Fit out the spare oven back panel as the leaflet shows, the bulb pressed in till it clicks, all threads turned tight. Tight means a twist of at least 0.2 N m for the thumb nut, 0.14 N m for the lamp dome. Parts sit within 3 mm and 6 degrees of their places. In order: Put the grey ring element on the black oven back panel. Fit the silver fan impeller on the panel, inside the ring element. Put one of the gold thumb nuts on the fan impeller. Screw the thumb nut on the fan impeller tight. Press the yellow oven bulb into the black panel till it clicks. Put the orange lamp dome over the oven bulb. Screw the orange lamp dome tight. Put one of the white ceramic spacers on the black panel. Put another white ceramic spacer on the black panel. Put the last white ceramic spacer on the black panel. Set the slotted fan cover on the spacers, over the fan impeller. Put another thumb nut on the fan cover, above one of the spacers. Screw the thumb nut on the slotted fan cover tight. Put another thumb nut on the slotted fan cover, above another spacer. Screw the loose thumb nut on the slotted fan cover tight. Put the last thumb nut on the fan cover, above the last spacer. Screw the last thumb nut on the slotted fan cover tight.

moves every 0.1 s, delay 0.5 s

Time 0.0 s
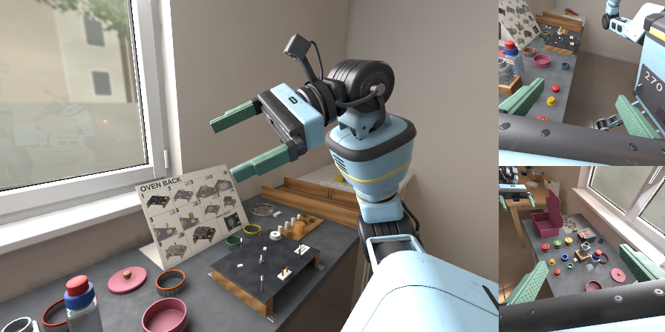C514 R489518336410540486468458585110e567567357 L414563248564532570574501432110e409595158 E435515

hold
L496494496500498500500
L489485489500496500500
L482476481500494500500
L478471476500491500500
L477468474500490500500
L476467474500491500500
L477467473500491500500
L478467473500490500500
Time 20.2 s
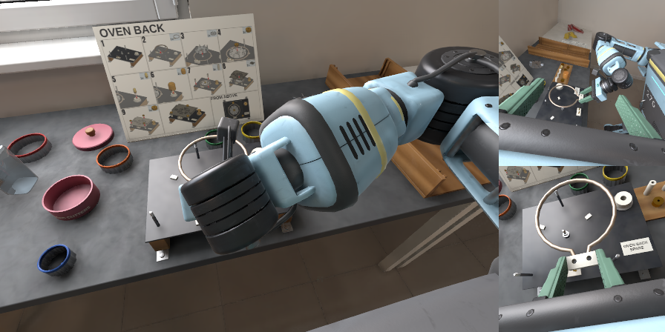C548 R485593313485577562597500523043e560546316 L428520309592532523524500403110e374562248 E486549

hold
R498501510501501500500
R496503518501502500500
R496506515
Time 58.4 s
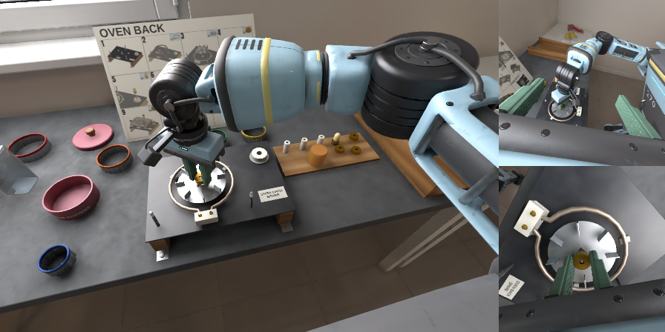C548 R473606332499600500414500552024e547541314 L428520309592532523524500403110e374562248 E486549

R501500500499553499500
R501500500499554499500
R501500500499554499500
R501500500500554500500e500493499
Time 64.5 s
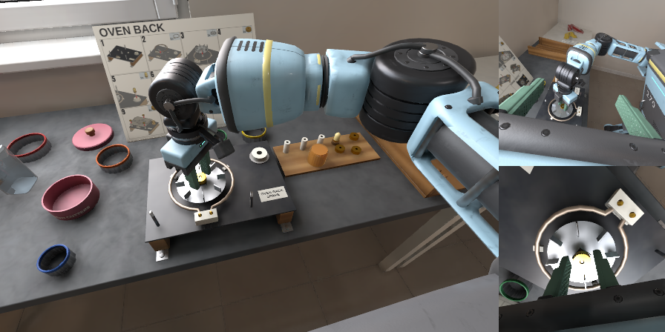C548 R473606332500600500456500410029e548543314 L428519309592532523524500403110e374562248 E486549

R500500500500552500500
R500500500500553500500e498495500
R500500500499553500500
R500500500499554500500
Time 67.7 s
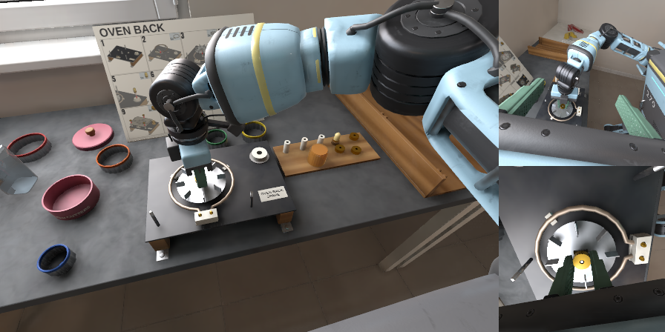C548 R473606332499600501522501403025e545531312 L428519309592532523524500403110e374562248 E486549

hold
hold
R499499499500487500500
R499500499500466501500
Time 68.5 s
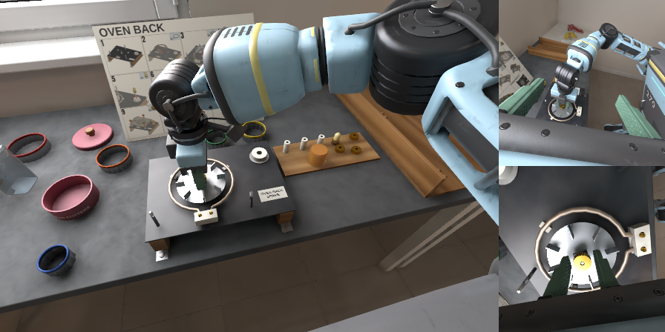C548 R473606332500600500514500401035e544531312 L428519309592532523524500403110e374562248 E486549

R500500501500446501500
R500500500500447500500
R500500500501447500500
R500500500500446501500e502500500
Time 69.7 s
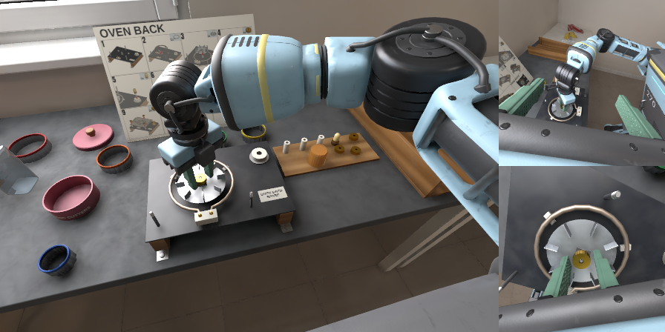C548 R473607332500600500561500579035e546538314 L428520309592532523524500403110e374563248 E486549

R500500500500447500500
R500500500500447500500e499499500
R500500500500446500500
R500499500500446500500
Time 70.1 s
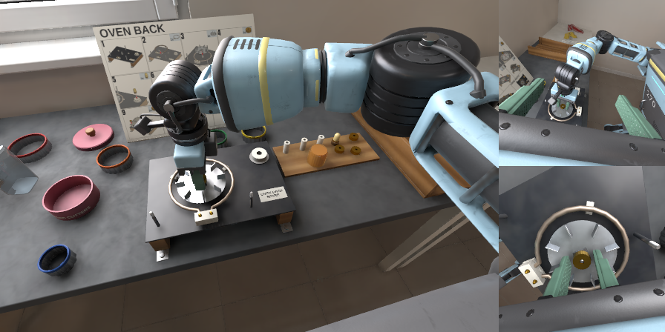C548 R473607332500600500484500599035e547540314 L428520309592532523524500403110e374563248 E486549

R500500500500447501500
R500500500500446501500
R500500500500446500500
R500500500500446500500
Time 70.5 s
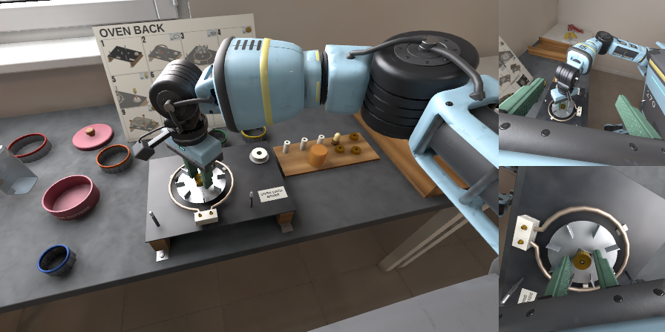C548 R473607332500600500417500556035e547541314 L428520309592532523524500403110e374562248 E486549

R500500500500447500500
R500500500500447501500e500499500
R499500500500459501500
R500500500501480500500
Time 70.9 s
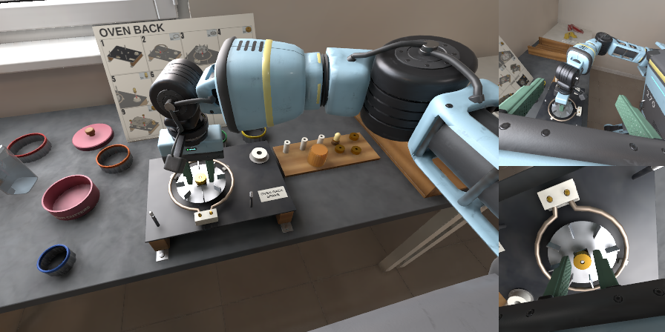C548 R473606332500600500403500478035e547542314 L428520309592532523524500403110e374562248 E486549

hold
hold
R500500500500500500493
hold
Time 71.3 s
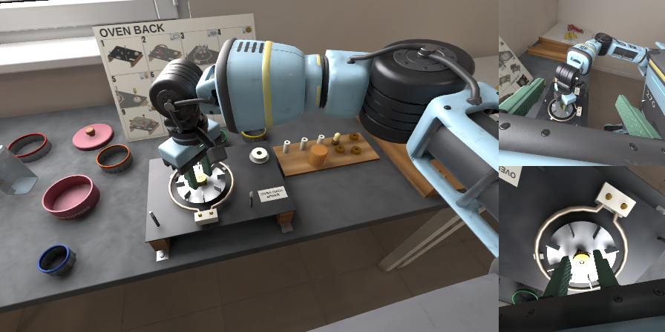C548 R473607332499600500447499415035e547543314 L428520309592532523524500403110e374563248 E486549

R500500500500500500493
hold
R500500500499500500493
hold
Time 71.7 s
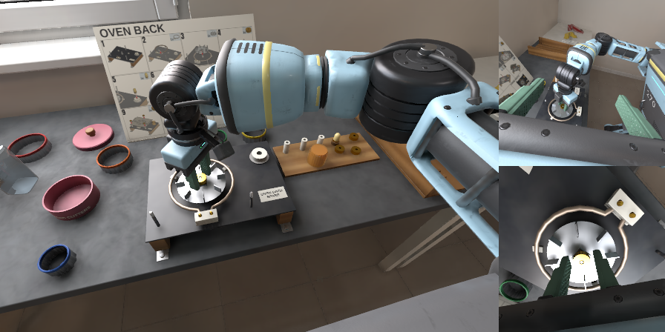C548 R473607332500600500456500410034e547543314 L428520309592532523524500403110e374563248 E486549

R500500500500513500493
R500500500500534500500
R500500500500548500500
R500500500500553500500
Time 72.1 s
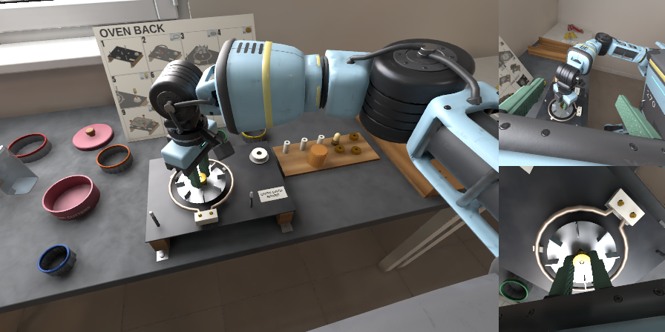C548 R473607332500600500456500410024e547543314 L428520309592532523524500403110e374563248 E486549

R500500500500554500500
R500500500500554499500
R500500500500554499500e499495499
R500500500500554500500
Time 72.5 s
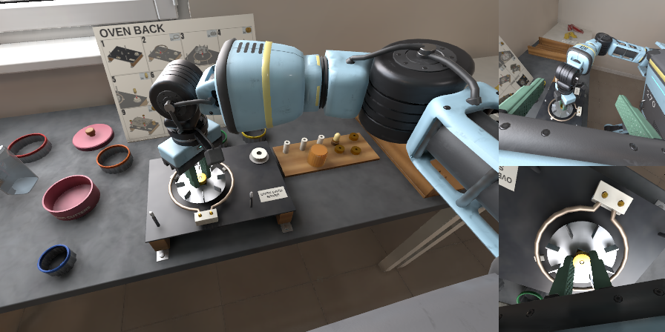C548 R473607332500600500429500430024e547543314 L428520309592532523524500403110e374563248 E486549

R500500500500553500500
R500500500500553500500
R501500500499554500500
R501500500499554500500e500494500
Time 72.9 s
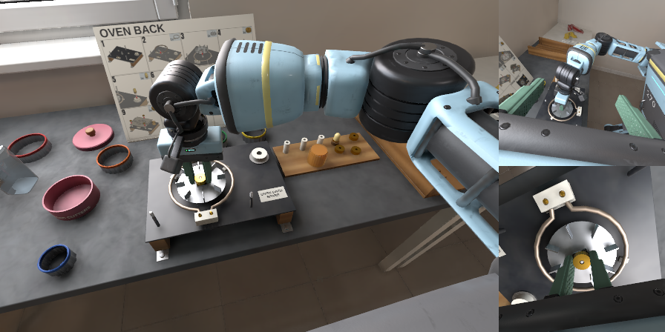C548 R473607332500600500400500504024e547543314 L428520309592532523524500403110e374563248 E486549

R501500500500554499500
R501500500500554499500
R501500500500553499500
R501500500500553499500
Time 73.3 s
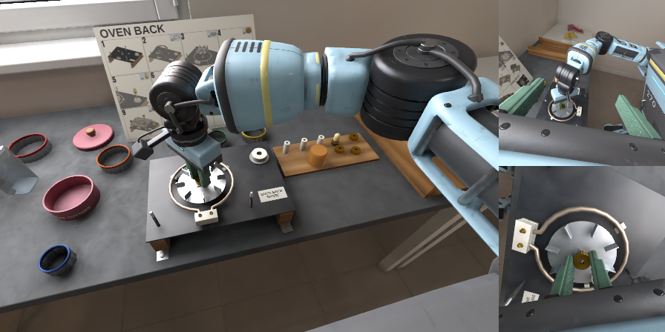C548 R473607332500600500434499575024e547542314 L428520309592532523524500403110e374563248 E486549

R501500500499554500500
R501500500500554500500
R501500500500554499500e498494499
R501500499499554499500
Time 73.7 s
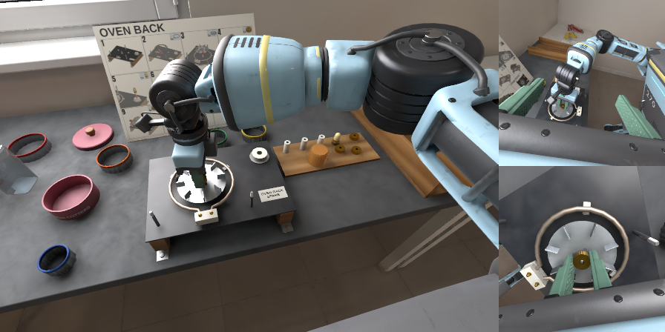C548 R473607332499600500509500600024e547539314 L428520309592532523524500403110e374562248 E486549

R501500499500554499500
R501501499500554499500
R501501499500554499500
R500500501500484500500
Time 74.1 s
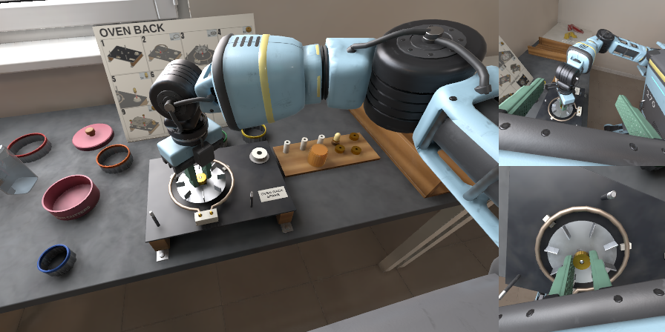C548 R473607332499600500579500562024e547538314 L428520309592532523524500403110e374562248 E486549

hold
hold
hold
hold
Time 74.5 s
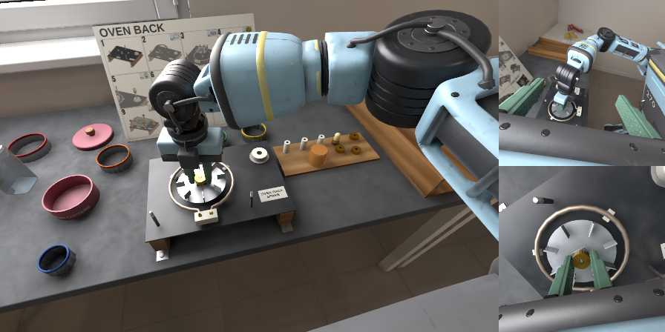C548 R473607332500600500599500486026e546536314 L428520309592532523524500403110e374562248 E486549

R500500501500507500500
R500500501500515500500
R500500501500517500500
R500500501501516500500
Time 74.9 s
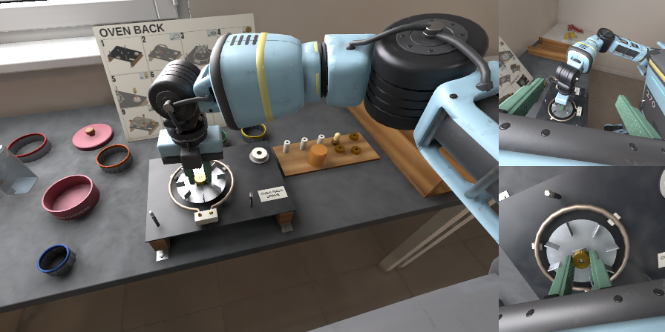C548 R473607332500600500600500510025e546537314 L428520309592532523524500403110e374562248 E486549

R500500501501511500500
R500500500500504500500
hold
hold
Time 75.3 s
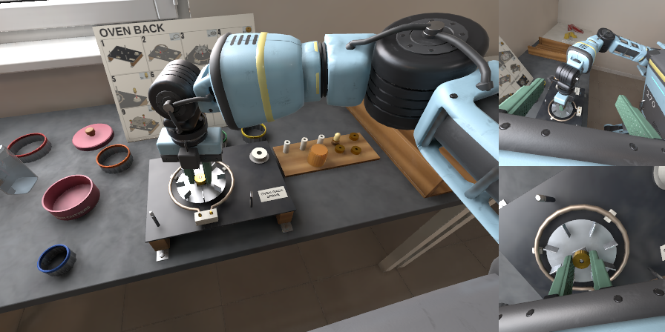C548 R473607332500600500600500496025e546537314 L428520309592532523524500403110e374562248 E486549

R500500500500517500500
R500500500500535500500
R500500500500541500492e498494499
R500500500500540500500
R500500500500491500500
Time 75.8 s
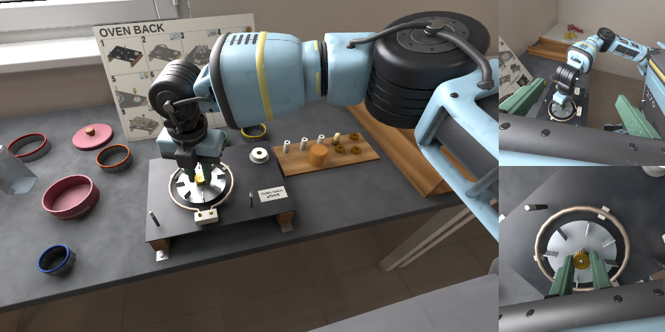C548 R473607332500600501599500484024e546536313 L428520309592532523524500403110e374562248 E486549

hold
hold
R500500500500499500500
hold
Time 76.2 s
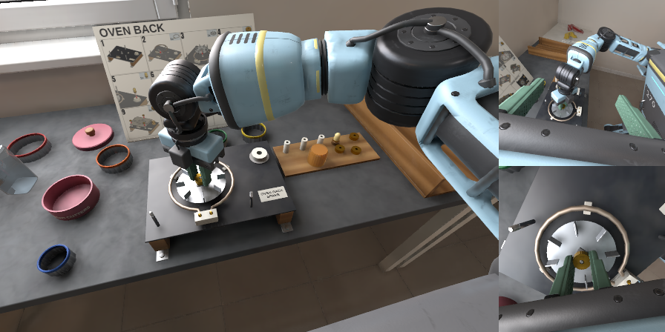C548 R473606332500600501584501446024e546535313 L428520309592532523524500403110e374562248 E486549

R500500500500501500500
R500500500500507500500
R500500500500514500500
R500500500500518500500
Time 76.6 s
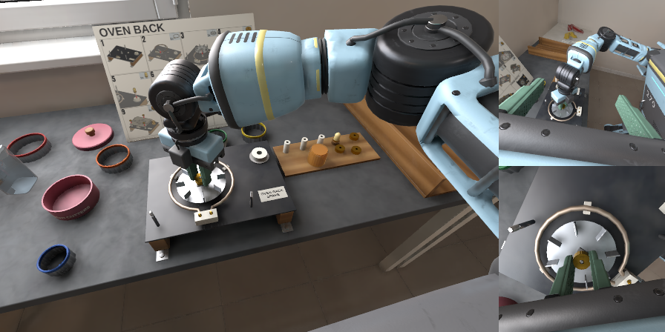C548 R473606332500600500588501452023e546535313 L428519309592532523524500403110e374562248 E486549

R500500500500518500500
R500500500500511500500
R500500500500505500500
hold
hold
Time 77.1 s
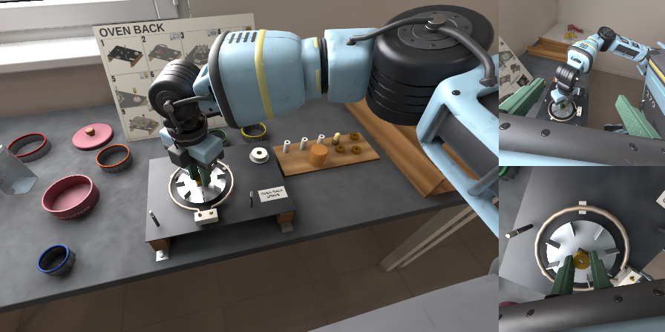C548 R473606332500600500583501445023e546535313 L428519309592532523524500403110e374562248 E486549

R500500500500502500513
hold
hold
hold
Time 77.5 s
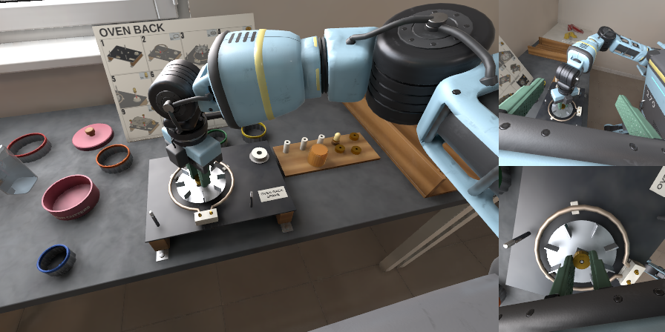C548 R473606332500600501574501433023e546535313 L428519309592532523524500403110e374562248 E486549

hold
hold
R505488503
R512478506500499500500
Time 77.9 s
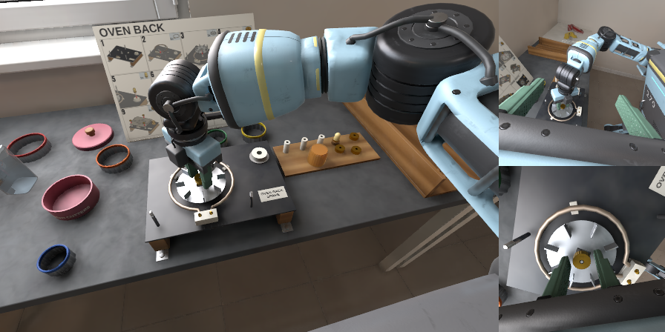C548 R473606332500600501573501432036e546535313 L428519309592532523524500403110e374562248 E486549

R526483513500495500500
R540495520500491500500
R546501524500490500500
R547503524500490500500
R546504523499491500500
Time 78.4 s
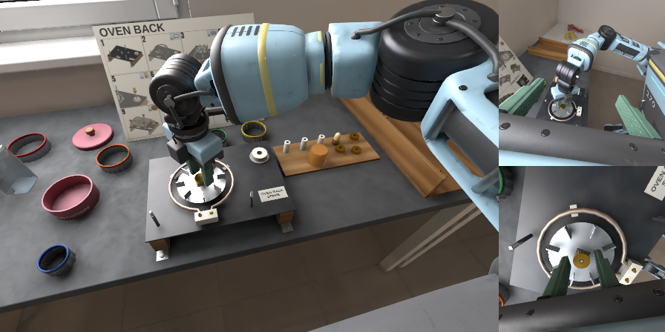C548 R475603333500600501573501432036e547534313 L428520309592532523524500403110e374562248 E486549

R546505523500491499500
R546505524500491499500
R546504524500491500500
R546503524500491500500e528503495
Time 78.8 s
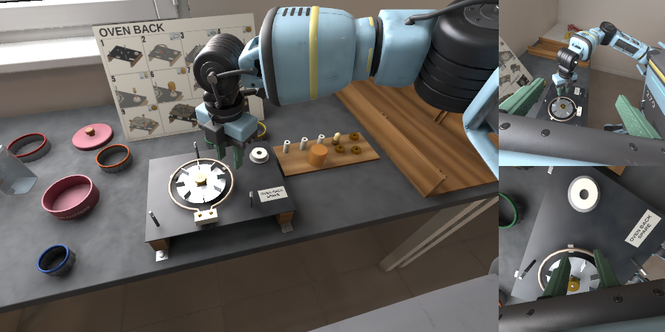C548 R492600341499600501581501442036e560532314 L428519309592532523524500403110e374562248 E486549

R546504523500491500500e526502494
R545504523500491500500e523503494
R546504524500491500500
R546504524500490500500
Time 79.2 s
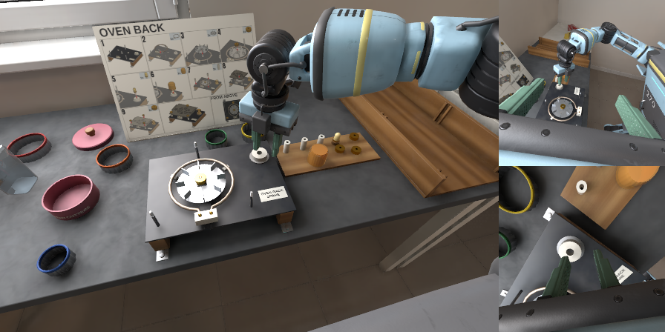C548 R510602350500600500588500452036e576534314 L428519309592532523524500403110e374562248 E486549

R546505523500490499500
R546504524500491499500
R543504523500492500493
R535503518501493500500
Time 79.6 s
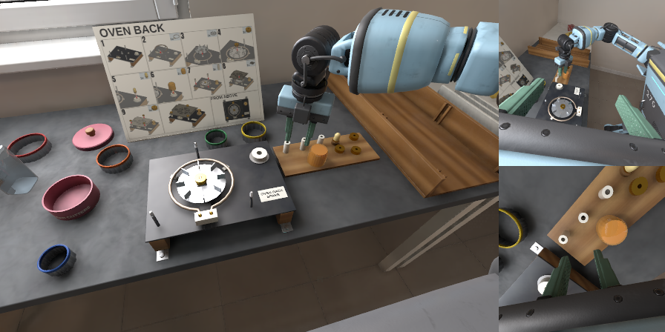C548 R533604362500600500594500466036e588536311 L428520309592532523524500403110e374562248 E486549

R526502513501495500500
R514501507500497500500
hold
hold
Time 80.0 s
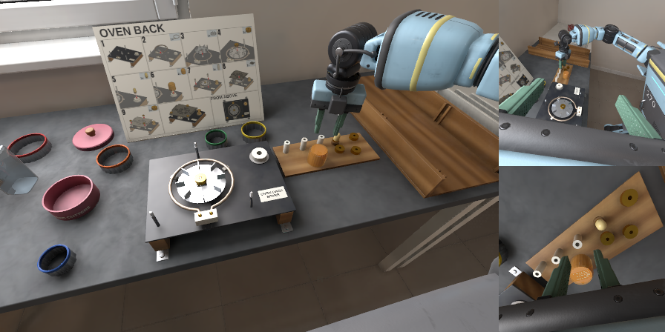C548 R554606372500600499598500480035e595539309 L428520309592532523524500403110e374562248 E486549

R499500500
R499501500
R500508501
R500516501
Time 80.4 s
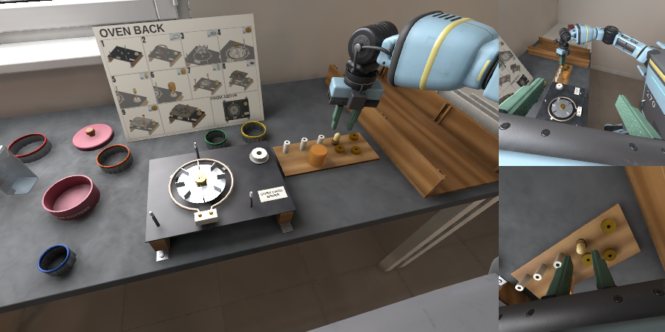C548 R563607376500600500599500486029e597541308 L428520309592532523524500403110e374562248 E486549

R499518501501500500500
R499516501
R500514500
R500512500
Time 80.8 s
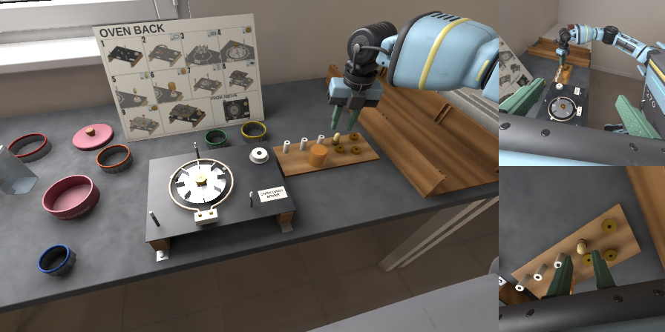C548 R563608376500600500599500486029e597541309 L428520309592532523524500403110e374562248 E486549

R500507500
R500502500
hold
R500500500500500500471
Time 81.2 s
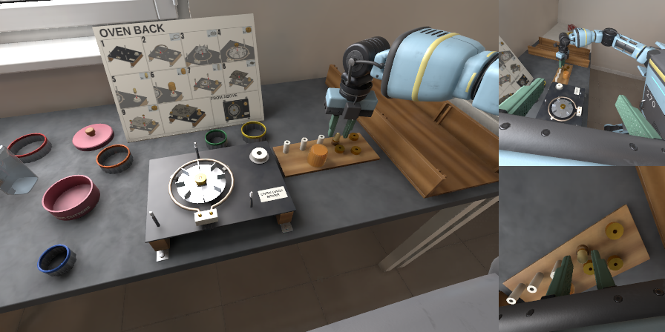C548 R563615377500600500599500486029e596544309 L428520309592532523524500403110e374562248 E486549

hold
hold
hold
hold
hold
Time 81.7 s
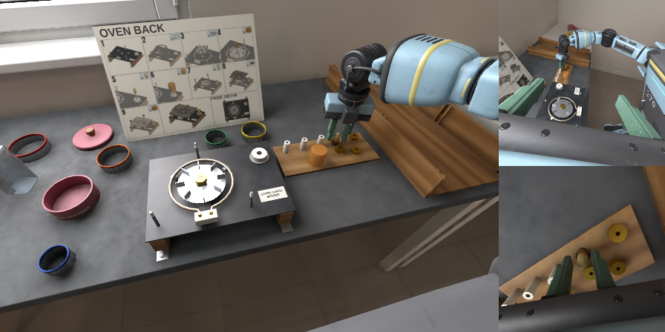C548 R563618376500600500599500486029e596546309 L428520309592532523524500403110e374562248 E486549

R500486500
R498473499500499500500e502483499
R490470496500495500500
R479475491500490500500
R468481487499487500500
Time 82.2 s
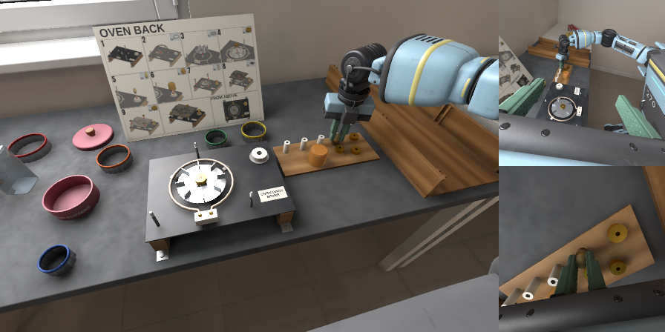C548 R563618377500600500599500486014e596546309 L428520309592532523524500403110e374562248 E486549

R462486484499485499500
R463492484500484500500
R467494486500484500500
R469496487500484500500
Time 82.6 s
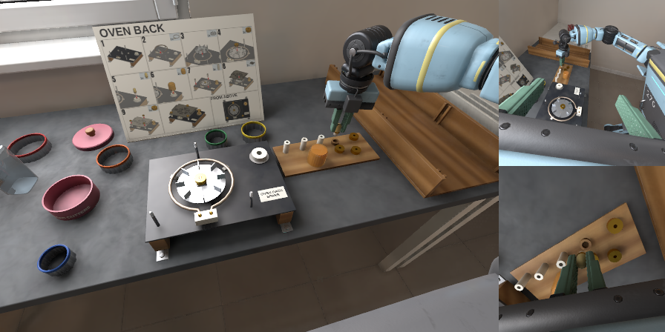C548 R560607375500600501600500492014e596541309 L428520309592532523524500403110e374562248 E486549

R468497486500483500500
R466498485500483501500
R465498485500483501500
R464498485500483500500
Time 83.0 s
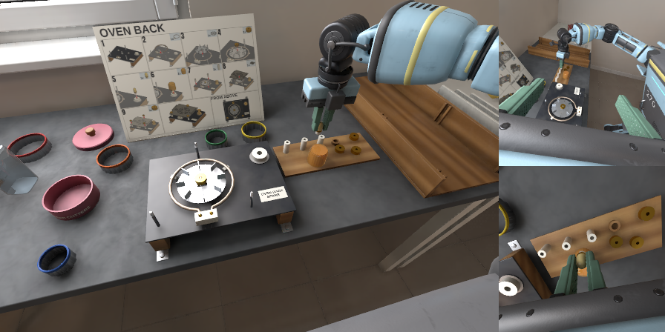C548 R546602370500600500599499512014e593537310 L428520309592532523524500403110e374562248 E486549

R464498485499483500500e477496505
R468499486499483500500
R474499489500485500500
R479501491500490501500
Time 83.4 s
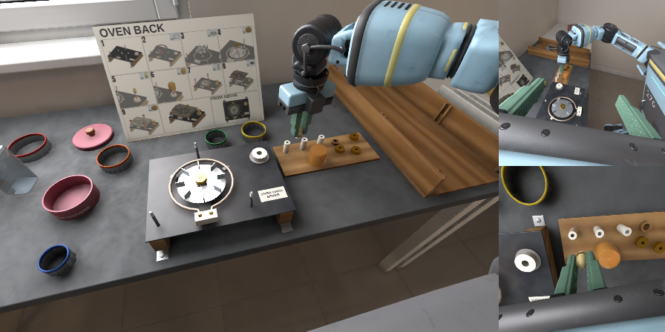C548 R529601363500600501592500540014e587536312 L428520309592532523524500403110e374562248 E486549

R482502493500495501500
R489502496
hold
hold
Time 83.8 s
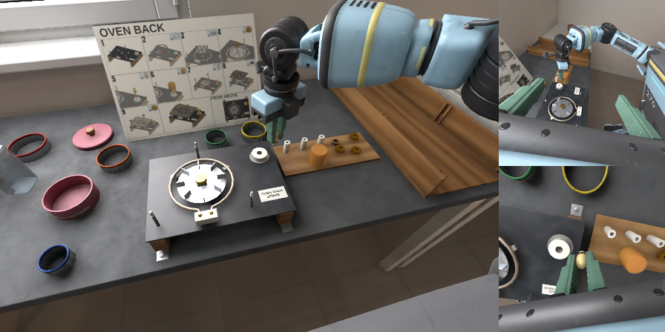C548 R514600357500600500578500562014e578535314 L428520309592532523524500403110e374562248 E486549

hold
hold
R497503498500500499500
R495507497
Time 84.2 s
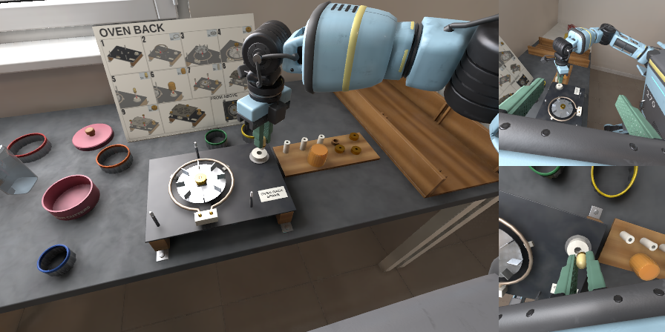C548 R508600354500600500574500567014e573536315 L428520309592532523524500403110e374562248 E486549

R496509497
R498509499
hold
hold
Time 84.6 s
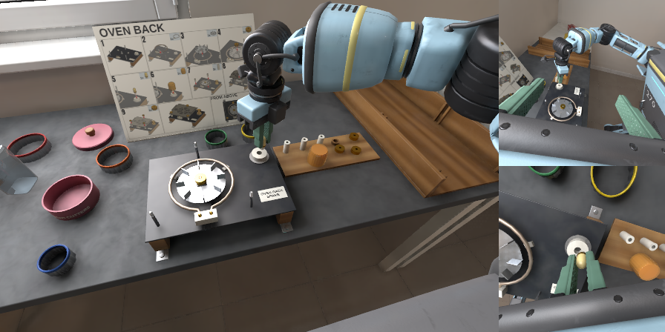C548 R508600354500600500574500567014e573536315 L428520309592532523524500403110e374562248 E486549

hold
R500501500
R500504500
R500506500
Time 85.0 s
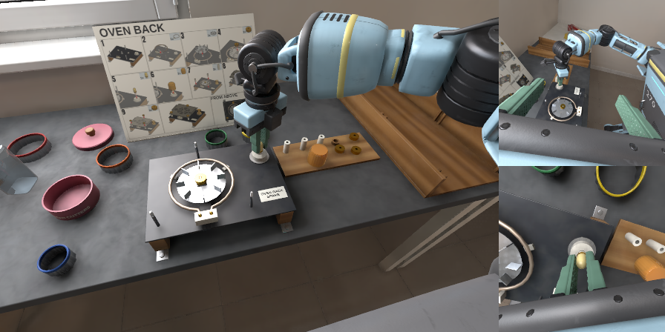C548 R506604353500600500574500567014e571537315 L428520309592532523524500403110e374562248 E486549

R500506500
hold
R500500500
hold
hold
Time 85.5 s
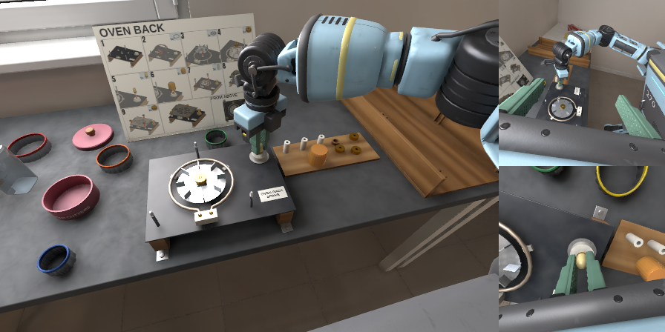C548 R506605353500600500574500567014e571538315 L428520309592532523524500403110e374562248 E486549

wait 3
R500502500
R500504500
R500506500
R500508500
R500510500
R500511500
R501512500
hold
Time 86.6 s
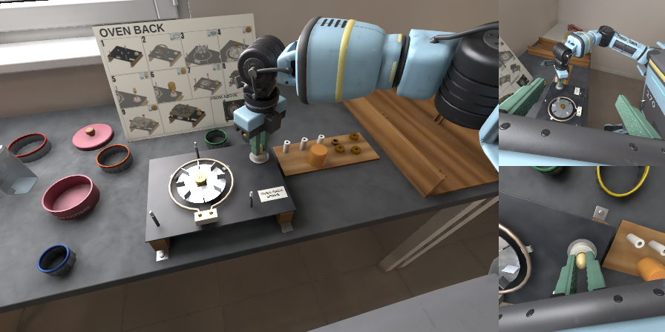C548 R506606354500600500574500567014e571538315 L428520309592532523524500403110e374562248 E486549

hold
R501513500
R501514500
R501516500
R501517500
hold
R500516500
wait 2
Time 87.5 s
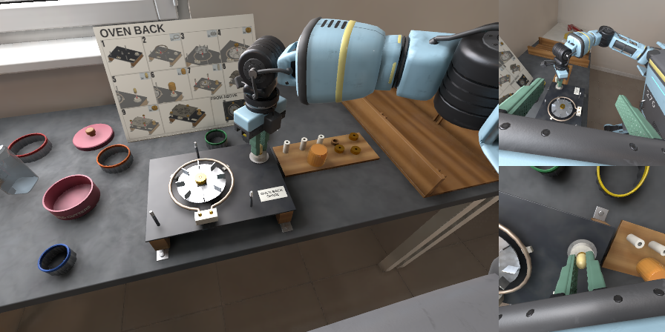C548 R506606354500600501574500567014e571539316 L428520309592532523524501403110e374563249 E486549

R500512500
R500507500
R500502500
R500499500
R500498500
hold
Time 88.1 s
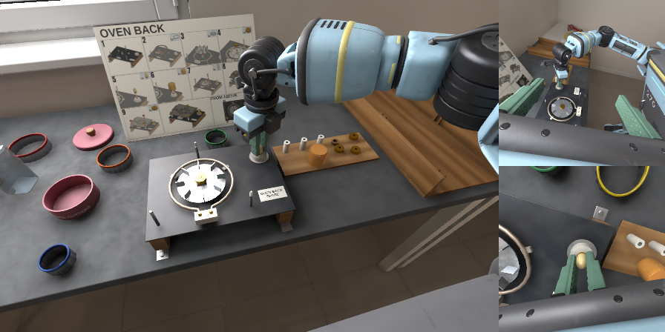C548 R506606354500600501574499567014e571539316 L428520309592532523524501403110e374562249 E486549

hold
R500500500
hold
hold
hold
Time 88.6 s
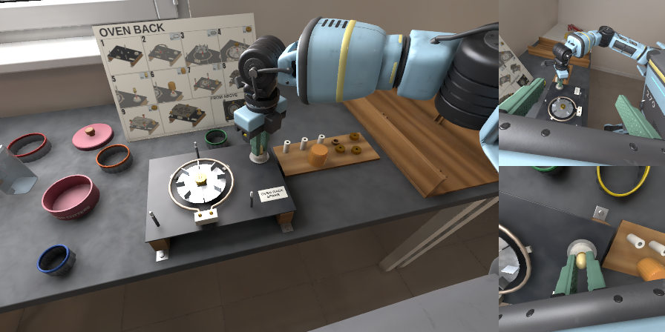C548 R507606353500600500574500567014e572539315 L428519309592532523524500403110e374562248 E486549

R500500500500500500513
hold
hold
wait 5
R502486500
